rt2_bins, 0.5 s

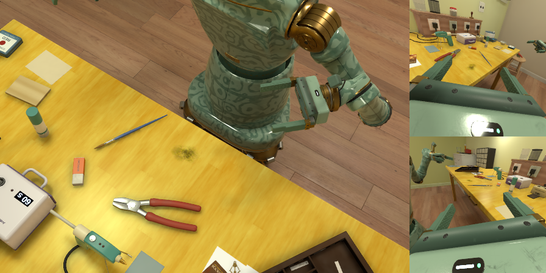R 456 -372 112, 43 90 -7, 87 -40 28, 110. L 471 277 154, 70 -71 -11, -72 -69 -6, 110. Camera 1050 459 984, -44 -27 -86, -58 81 4

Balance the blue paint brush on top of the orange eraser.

0 127 128 127 128 128 128 0 129 128 126 128 128 128 0
